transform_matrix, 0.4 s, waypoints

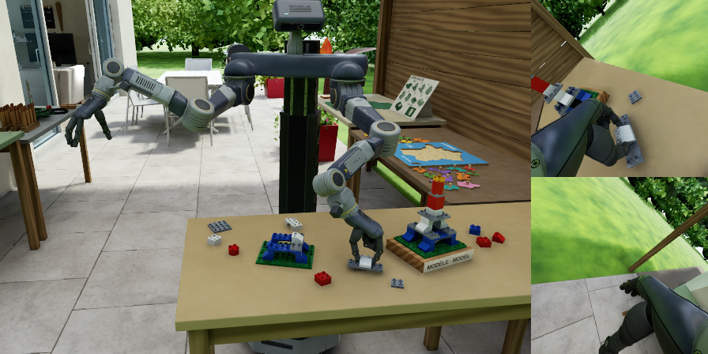R 562 -540 297, 0 0 -100, 91 -41 0, 96, tips 15 -12 123, 21 106 124, 4 106 125, -13 107 122, -28 104 102. L 602 340 36, 0 0 -100, 6 -100 0, 14, tips 14 -26 124, 17 -67 125, 6 -45 63, -10 -43 56, -22 -41 51. Base. Camera 1654 354 632, -91 -26 -33, -28 96 0
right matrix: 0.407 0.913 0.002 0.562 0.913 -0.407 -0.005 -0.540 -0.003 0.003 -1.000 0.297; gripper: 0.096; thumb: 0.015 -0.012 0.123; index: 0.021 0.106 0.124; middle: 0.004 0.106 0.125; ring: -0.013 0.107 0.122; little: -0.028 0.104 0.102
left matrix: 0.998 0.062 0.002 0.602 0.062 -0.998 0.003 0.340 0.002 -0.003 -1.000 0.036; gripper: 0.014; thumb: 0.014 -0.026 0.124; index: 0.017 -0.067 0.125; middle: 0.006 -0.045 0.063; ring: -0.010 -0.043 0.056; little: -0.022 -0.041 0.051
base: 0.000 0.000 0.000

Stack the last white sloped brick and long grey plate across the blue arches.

right matrix: 0.407 0.913 0.002 0.562 0.913 -0.407 -0.004 -0.540 -0.003 0.003 -1.000 0.297
left matrix: 0.993 -0.117 0.002 0.601 -0.117 -0.993 0.002 0.309 0.002 -0.002 -1.000 0.088; gripper: 0.000; thumb: 0.017 -0.042 0.120; index: 0.018 -0.051 0.121
